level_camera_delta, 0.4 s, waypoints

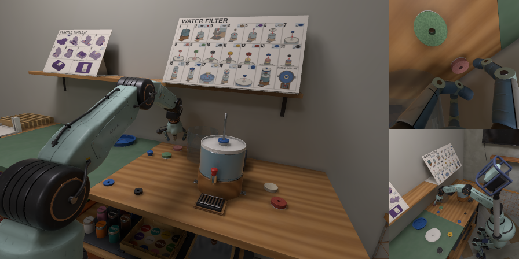R -86 414 1103, 5 92 39, -6 -38 92, 66, tips 0 26 109, 42 24 147, -42 24 146. Base. Camera 484, 2 29 96, 100 -5 0

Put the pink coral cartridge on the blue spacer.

R508534532506518508501t500500497i501501500m499500500 B500500500
